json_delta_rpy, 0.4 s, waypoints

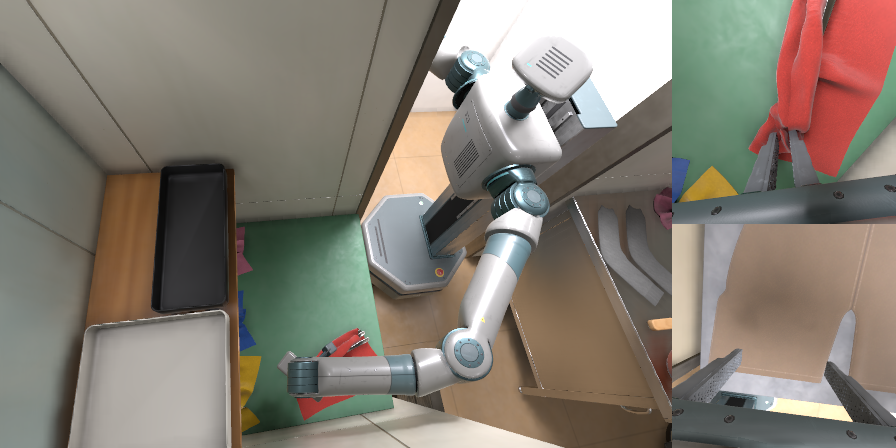R 492 -239 930, 0 0 -100, 0 -100 0, 128. L 675 572 821, -1 0 -100, -71 70 1, 17. Base. Camera 697 551 1850, -16 -38 -91, -98 14 12

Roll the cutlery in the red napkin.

{"right": {"position": {"x": 0.1, "y": -0.1, "z": -0.1}, "rotation": {"roll": 0.0, "pitch": -0.1, "yaw": 0.0}}, "left": {"position": {"x": -0.1, "y": 1.1, "z": 5.4}, "rotation": {"roll": 0.0, "pitch": 0.1, "yaw": 0.0}, "grip": 0.21}}
